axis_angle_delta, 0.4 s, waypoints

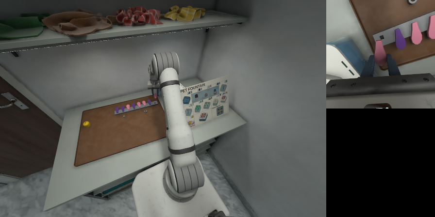R 686 -123 86, 0 1 -100, 34 94 0, 27. Base. Camera -4 117 706, 61 -28 -74, -41 -91 0

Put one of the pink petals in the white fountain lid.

position: -1.1 -4.3 3.0; rotation: -0.01 0.00 -1.00 39.4; gripper: 0.0
base: 0.0 0.0 0.0
